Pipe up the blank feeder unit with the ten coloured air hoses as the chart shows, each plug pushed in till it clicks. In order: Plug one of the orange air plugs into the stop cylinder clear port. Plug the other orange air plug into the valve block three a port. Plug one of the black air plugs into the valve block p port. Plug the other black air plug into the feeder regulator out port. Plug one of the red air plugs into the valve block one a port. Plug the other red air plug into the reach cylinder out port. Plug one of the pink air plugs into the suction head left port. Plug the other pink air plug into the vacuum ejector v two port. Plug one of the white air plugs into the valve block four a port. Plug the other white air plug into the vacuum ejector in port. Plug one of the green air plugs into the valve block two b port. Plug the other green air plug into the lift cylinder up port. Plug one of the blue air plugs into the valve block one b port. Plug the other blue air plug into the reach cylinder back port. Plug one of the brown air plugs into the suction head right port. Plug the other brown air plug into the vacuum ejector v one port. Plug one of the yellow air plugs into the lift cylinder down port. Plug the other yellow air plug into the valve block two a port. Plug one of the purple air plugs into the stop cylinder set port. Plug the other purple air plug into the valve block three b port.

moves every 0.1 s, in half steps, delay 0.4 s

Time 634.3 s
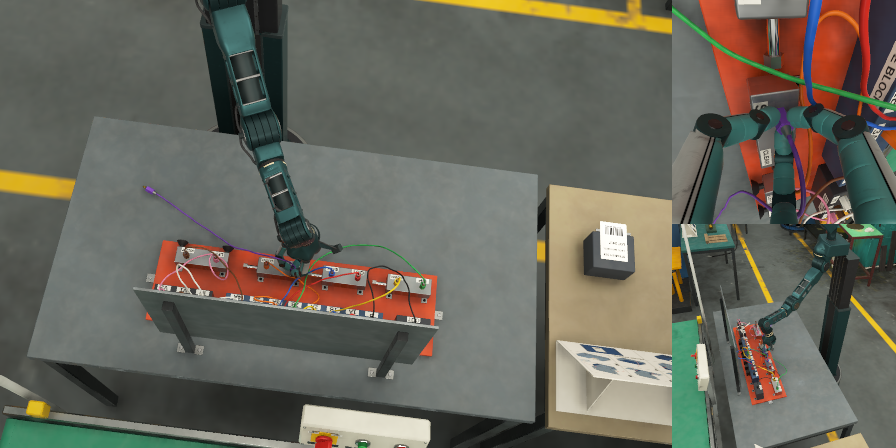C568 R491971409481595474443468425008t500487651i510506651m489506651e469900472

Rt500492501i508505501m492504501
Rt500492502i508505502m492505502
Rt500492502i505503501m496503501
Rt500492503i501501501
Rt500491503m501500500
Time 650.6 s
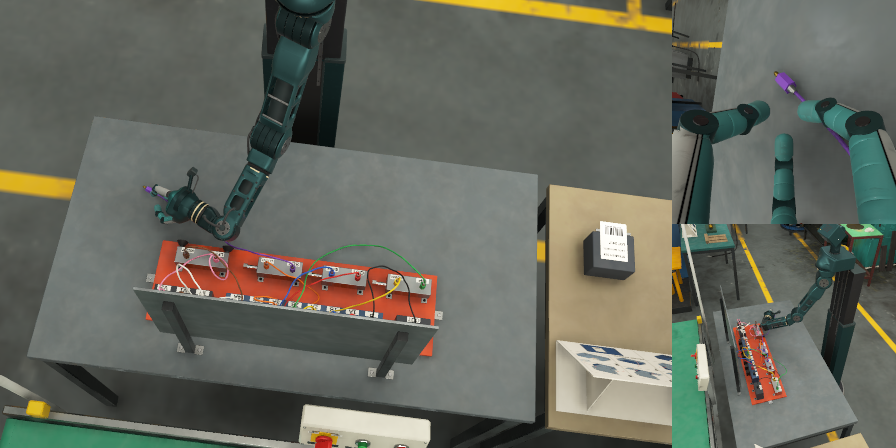C568 R397977461433562541553579469030t500477652i520512653m480512652e475926483

R488518509
R493514505
R496508503
hold
hold
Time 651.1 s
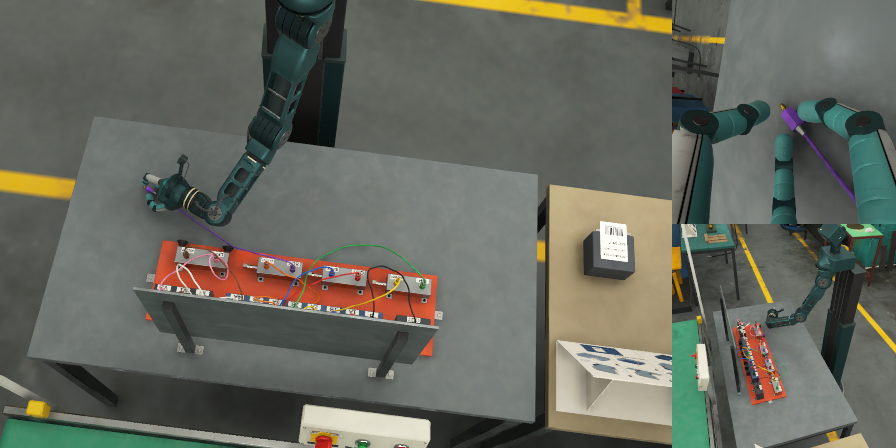C568 R390981469431561539553579470030t500477652i520512653m480512652e474927487

Rt500503500i498499500m502499500
Rt500505500i496498500m504498500
hold
Rt500505500i496498500m504498500
Rt500505500i496498500m504498500
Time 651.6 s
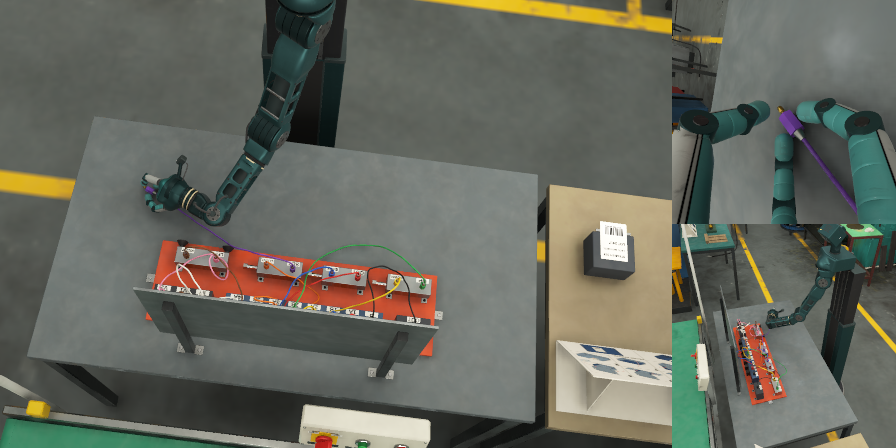C568 R390982469431561538553579470028t500477652i519511652m481511652e473927487

Rt500505500i496498500m504498500
Rt500505500i501500500m499500500
Rt500505500
Rt500505500i500500499
Rt500505500
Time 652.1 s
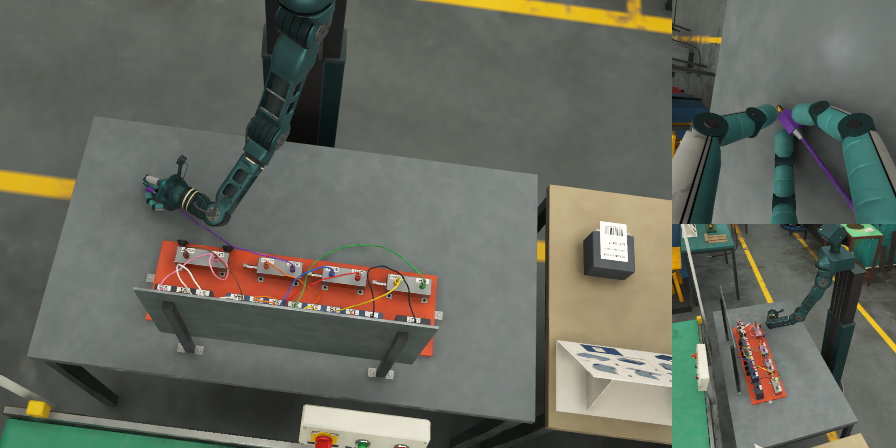C568 R390982469431561539553579470016t500485652i515508653m485509653e473927487

Rt500505500
Rt500500499i499499499m502499499
Rt500505496i491495495m510494495
Rt500514491i480488488m521488488
Rt500521486i472484479m529483479
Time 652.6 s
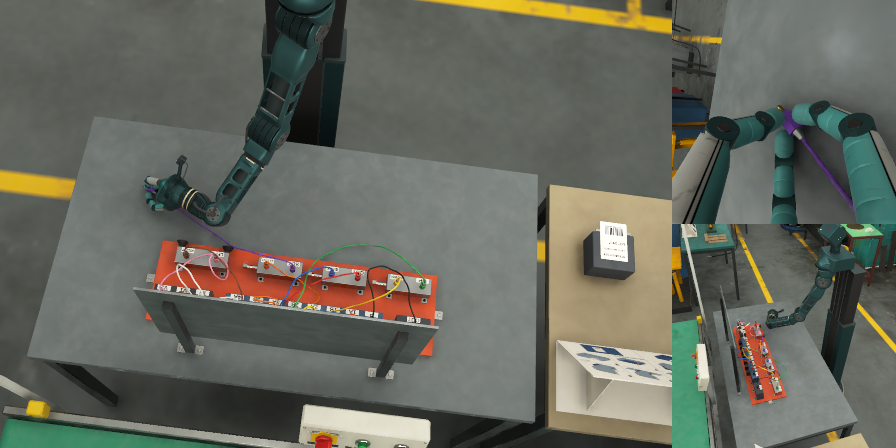C568 R390982469431561539553579470012t500493653i515509652m484509653e473927487

Ri473485480
Rt500515490m526485480
Rt500515489
hold
hold
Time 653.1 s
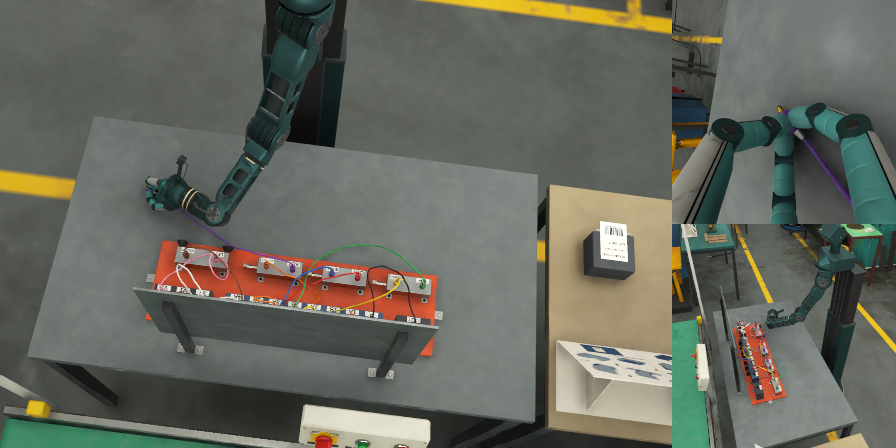C568 R390982469431561539553579470001t500500648i512507650m489507650e473927487

R507484495
R517466489
R527444485497500496500
R534428484495500493500
R538410485492500486500
R540400486487502482500
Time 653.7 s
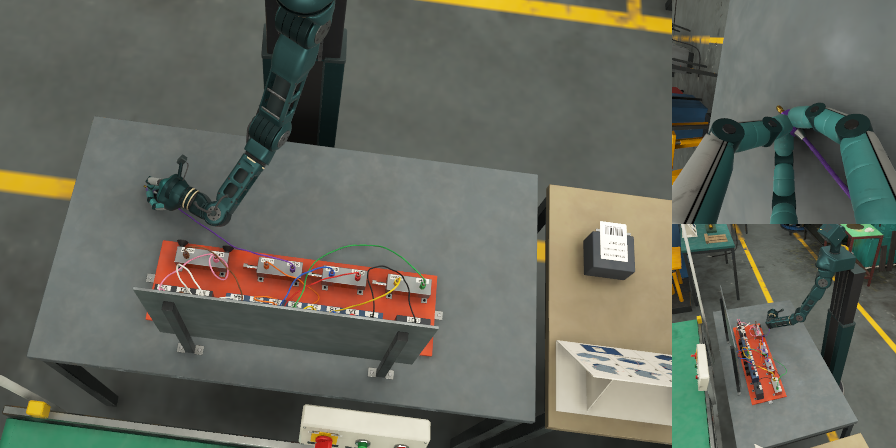C568 R392979468431561538553579470001t500500648i511507651m489507650e475928488

R542396487484502475500
R550400489483502472500
R565416486482502471500
R580432483480504470500
R591450484478502469500
